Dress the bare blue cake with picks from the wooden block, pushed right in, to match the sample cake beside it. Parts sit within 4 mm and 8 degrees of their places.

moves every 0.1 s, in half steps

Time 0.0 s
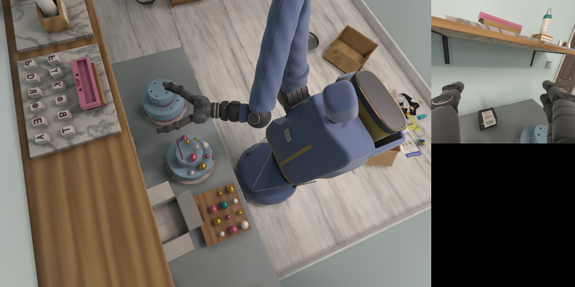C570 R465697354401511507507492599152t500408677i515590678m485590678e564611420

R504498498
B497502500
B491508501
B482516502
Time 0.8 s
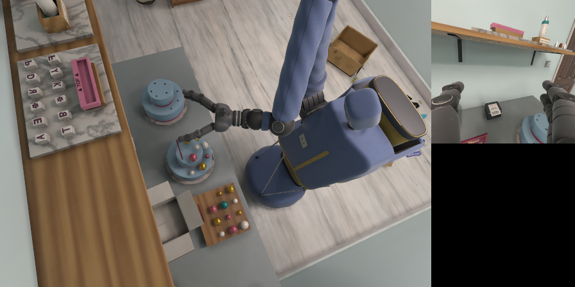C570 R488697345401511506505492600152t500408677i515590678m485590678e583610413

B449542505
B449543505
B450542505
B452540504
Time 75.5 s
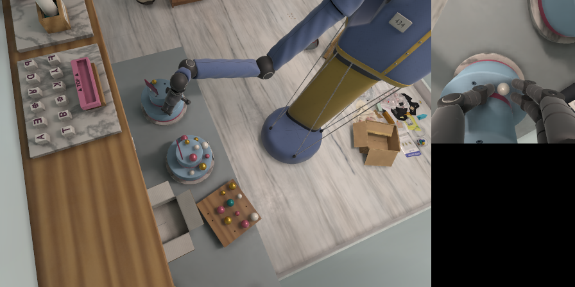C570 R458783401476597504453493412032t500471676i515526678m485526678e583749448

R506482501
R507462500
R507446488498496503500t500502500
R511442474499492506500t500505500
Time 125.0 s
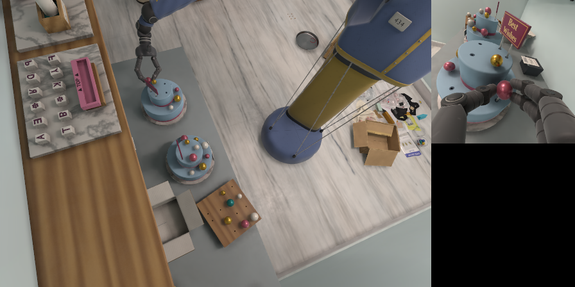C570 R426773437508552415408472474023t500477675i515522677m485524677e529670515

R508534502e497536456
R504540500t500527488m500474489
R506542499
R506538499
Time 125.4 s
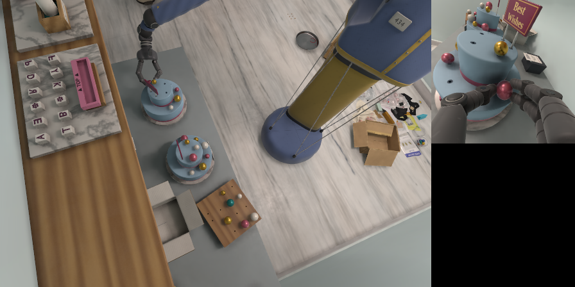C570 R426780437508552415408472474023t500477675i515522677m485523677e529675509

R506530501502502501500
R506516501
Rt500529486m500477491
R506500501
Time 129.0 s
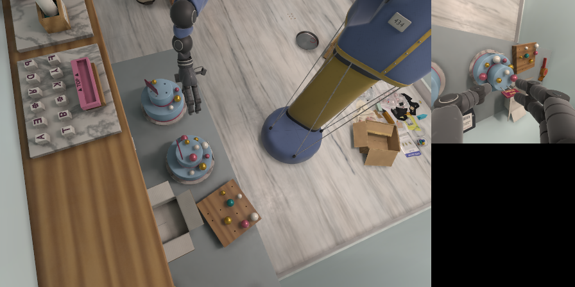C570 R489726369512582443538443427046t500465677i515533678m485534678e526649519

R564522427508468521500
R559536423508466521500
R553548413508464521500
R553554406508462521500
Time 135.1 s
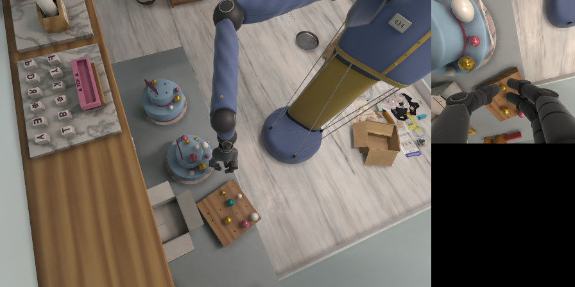C570 R527765313505597476600496504012t500482677i515517678m485517678e524667441

R486462607499498502500
R477466606501500503500
R471470604501500503500
R463472602501498503500e490470597
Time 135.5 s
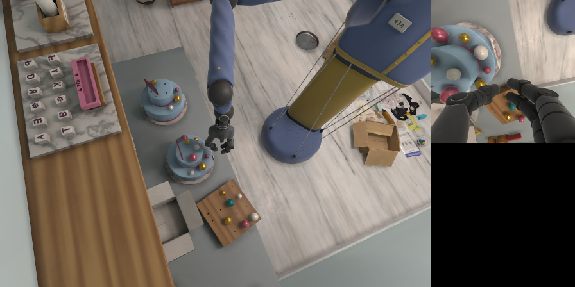C570 R521757337502597475600499504012t500482677i515517678m485517678e520662464

R457472600
R455472599
R455476599502498501500
R453478600
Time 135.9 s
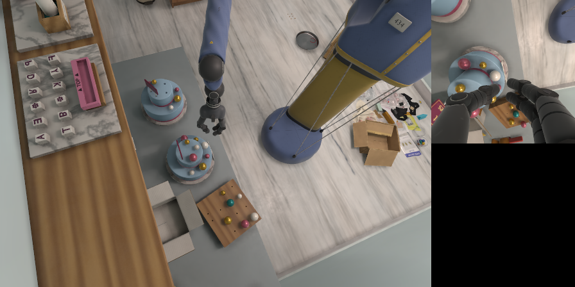C570 R510752358501597475600501506012t500482677i515517678m485517678e519656484

R453480600500498500500
R454484601500498500500
R457484600
R461486602500498500500
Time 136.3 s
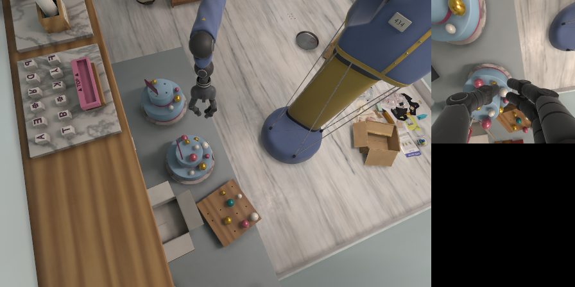C570 R500749379501597475600501507012t500482677i515517678m485517678e521651503

R461488605500496500500
R461492605
R461492602501498498500
R458496603502498497500
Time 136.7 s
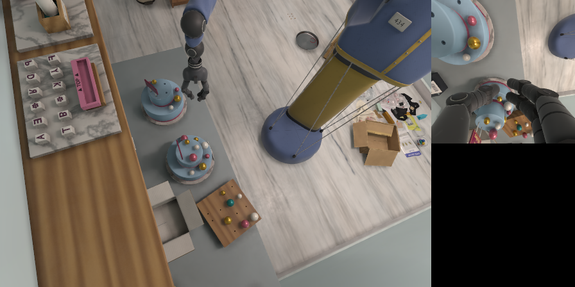C570 R490748401502597475600500509012t500482677i515517678m485517678e526645521

R454498601501496498500
R449500598501496498500
R444504595501498498500
R437508591502498497500
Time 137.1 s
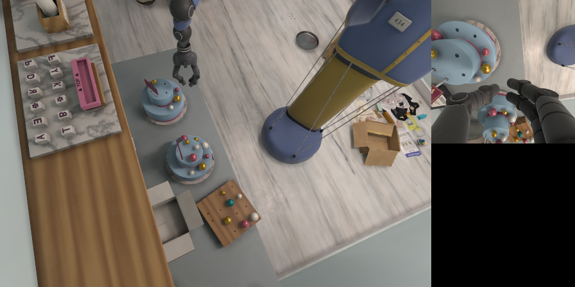C570 R478750422505597476599498512012t500482677i515517678m485517678e530640532

R431512582502496497500
R423516575502496497500e496502491
R419522567502498497500e488508474
R415526558501498498500
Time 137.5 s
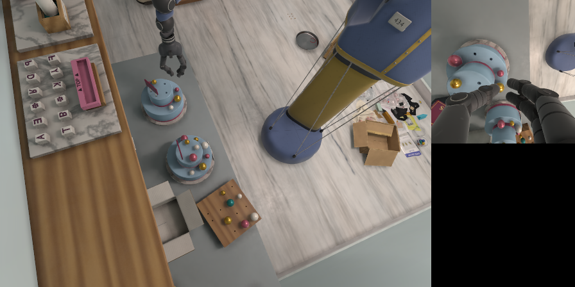C570 R461754437509597477599494514012t500482677i515517678m485517678e530640532

R412534552503498499500
R417536540504498498500
R426536525504498498500
R442532511
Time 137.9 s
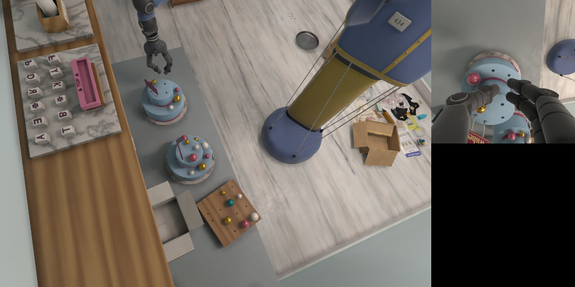C570 R445761444512597478598491516012t500482677i515517678m485517678e525646519

R458526503
R477514500
R494504499
hold
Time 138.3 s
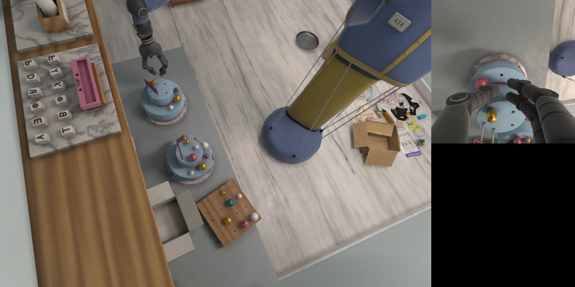C570 R438766444511597479598492516012t500482677i515517678m485517678e523649511

hold
hold
hold
hold
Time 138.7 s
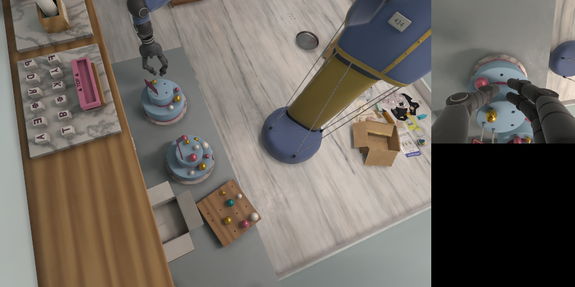C570 R438766444511597479598492516012t500482677i515517678m485517678e523649511

R504496498
R504496498
hold
hold
R504480500t500491500i500509500m500509500
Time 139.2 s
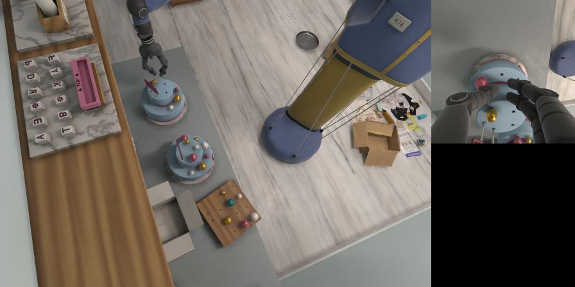C570 R438766444511597479598492516012t500482677i515517678m485517678e523650511

R506464501
R515464498
R530474493
R548478480499498502500
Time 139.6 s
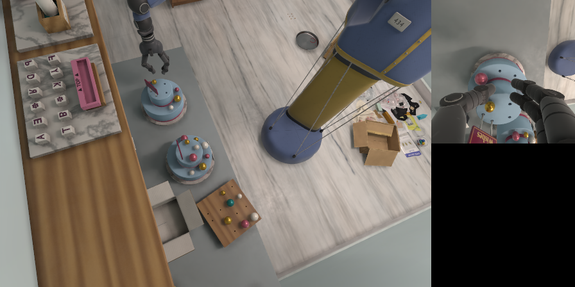C570 R441760443511597479599493515030t500473677i515525678m485525678e524647515

R563476466
R576470453499500502500
R585466442497502501500
R589466432496500502500
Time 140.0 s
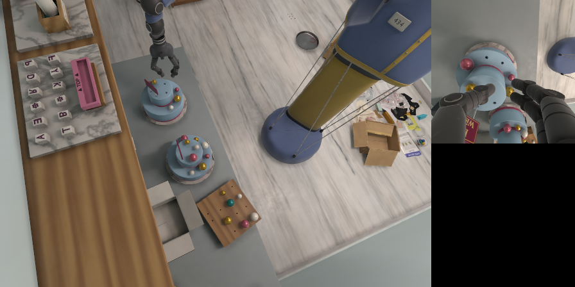C570 R455755434509597478599495516030t500473677i515526678m485526678e527643524

R587468427
R583476422499500502500
R577484416e494502482
R573494411497500501500
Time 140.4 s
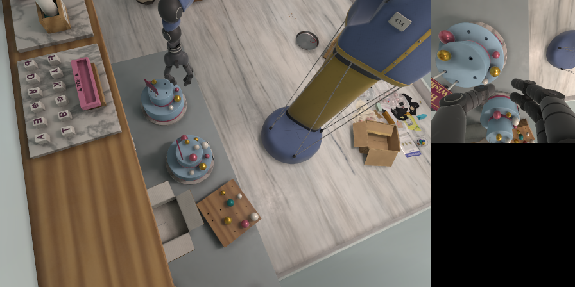C570 R473750418507597477599497516030t500473677i515526678m485526678e527642525

R566498407497502501500
R564506403
R560510403499500502500
R555514402499502502500
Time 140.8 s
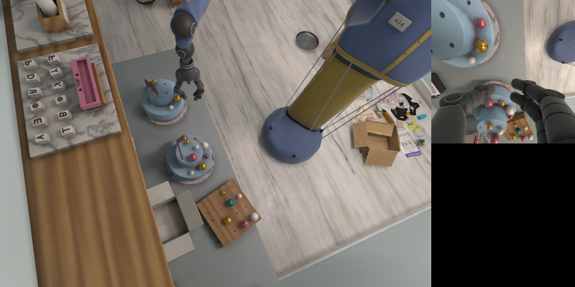C570 R486752398505597476599498515030t500473677i515526678m485526678e524647516

R555516400
R555518400e482526423
R555520402499502502500
R557518404
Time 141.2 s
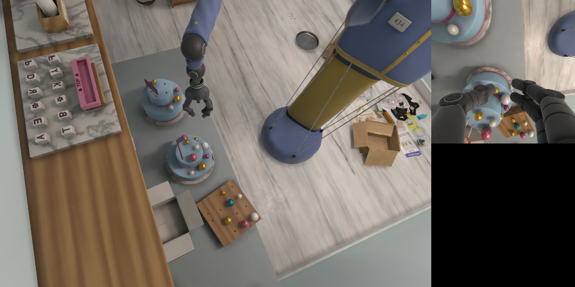C570 R495756379505597476599498514030t500473677i515526678m485526678e521652501

R560520406500502500500
R564520408498502499500
R567520410498504499500
R566522412
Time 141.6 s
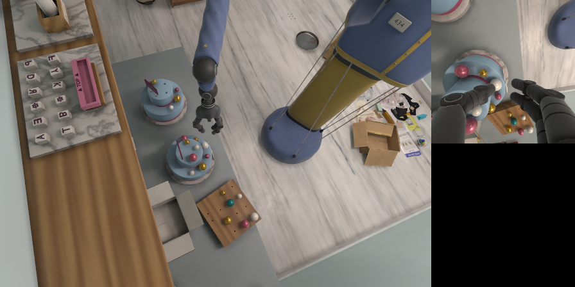C570 R508761360505597476599498512030t500473677i515526678m485526678e520659484

R564522408501502498500e501528411
R556524405501504498500
R548524398
R540528400501504498500
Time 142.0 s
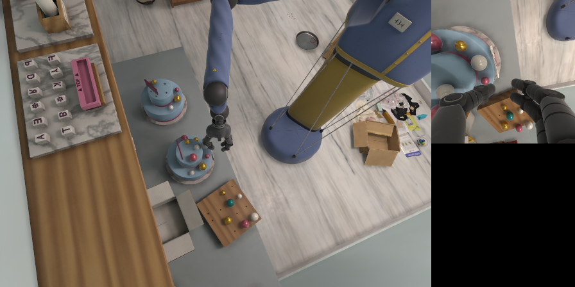C570 R522767337505597476600497509030t500473677i515526678m485526678e521665464

R537528398499504497500
R533528396499504497500
R529530396
R523530394501502498500
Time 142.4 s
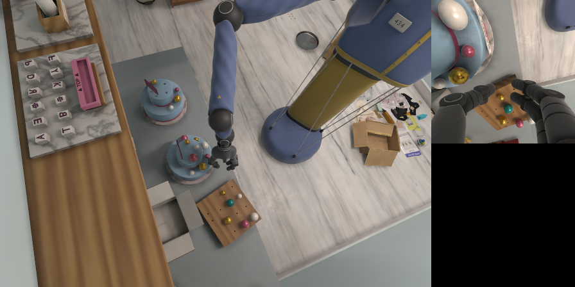C570 R528774315507597477600494507030t500473677i515526678m485526678e526672442

R518532398501504498500
R510530407
R502528424500502500500
R494520445
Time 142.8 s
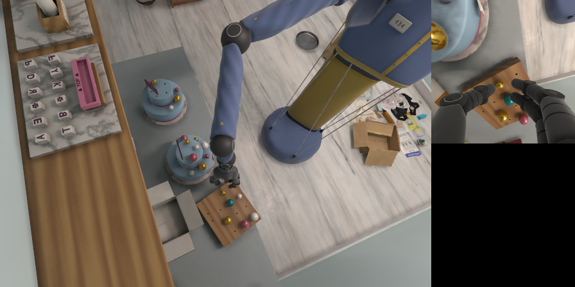C570 R531782295509597478600492505030t500473677i515526678m485526678e534675420

R494514461
R495506481
hold
hold
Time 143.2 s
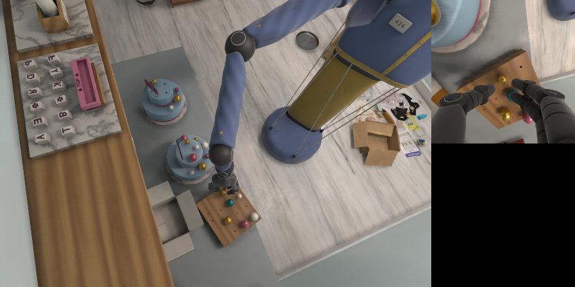C570 R529784290509597478600492505030t500473677i515526678m485526678e537676414

hold
hold
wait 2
R503496502
hold
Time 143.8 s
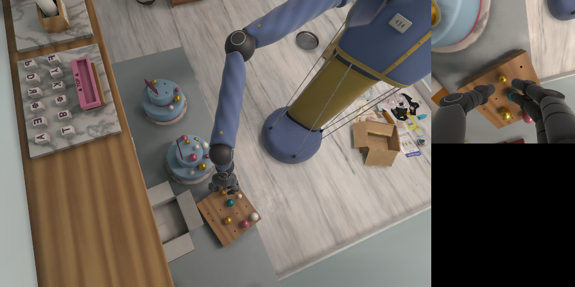C570 R529784290509597478600492505030t500473677i515526678m485526678e536676415

hold
R503496502
hold
R503506499e506500490
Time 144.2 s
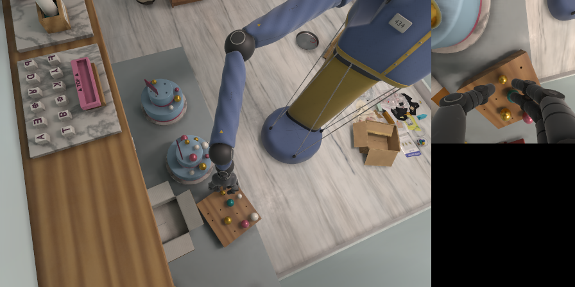C570 R529784290509597478600492505030t500473677i515526678m485526678e536676415

R503522495e513508480
R502536492e518516478
R503542495
R502536497
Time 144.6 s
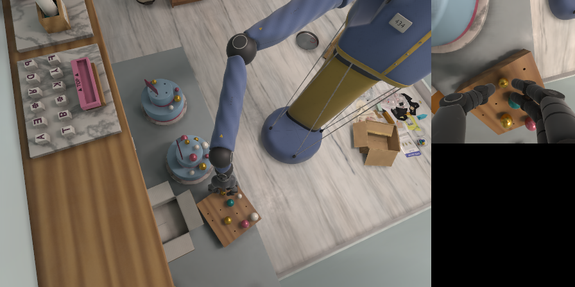C570 R529790289509597478600492505030t500473677i515526678m485526678e539678412

R504528498
R506520499
R504512500
R504504500
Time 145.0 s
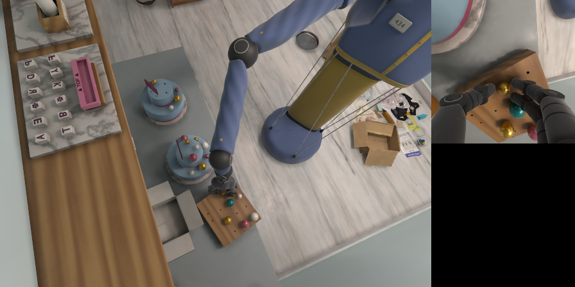C570 R530796288509597478600492505030t500473677i515526678m485526678e540681411

R503500499
hold
hold
Rt500503500i500497500m500496500
Rt500504500i500496500m500495500
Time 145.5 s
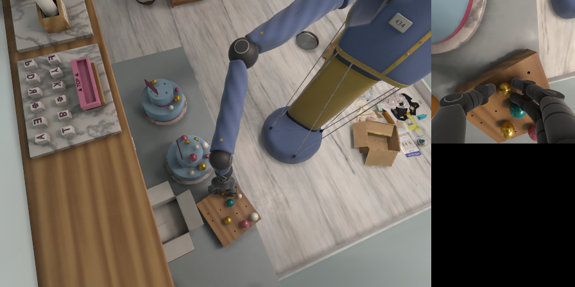C570 R529797288508597478600493505027t500474676i515524678m485524678e541681410

Rt500504500i500496500m500495500
Rt500504500i500496500m500495500
Rt500504500i500496500m500495500
Rt500504500i500496500
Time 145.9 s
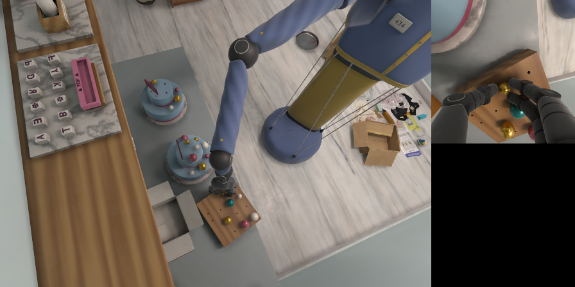C570 R530797288508597478600493505018t500479676i515520678m485518678e541681410

Rt500503499i500498499m500498499
Rt500509496i500494497m500493497
Rt500516493i500488495m500488495
Ri500489496
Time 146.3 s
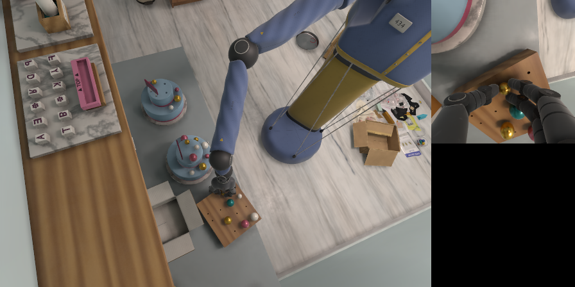C570 R530797288508597478600492505013t500481675i515519677m485516677e541681410

Rt500510496i500491497m500492497
hold
hold
Rm500493498
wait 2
R503496502
R503490502
R503484502
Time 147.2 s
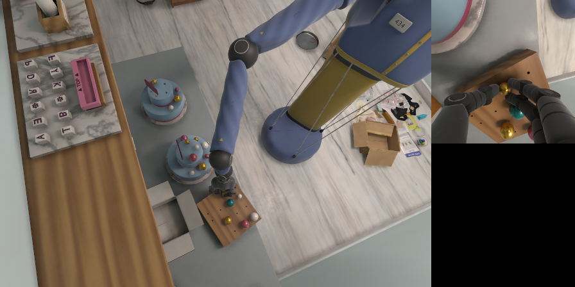C570 R530797288509597478600492505012t500482675i515518677m485515677e540681411

R502474501
R502466501
R503456502
R504448500
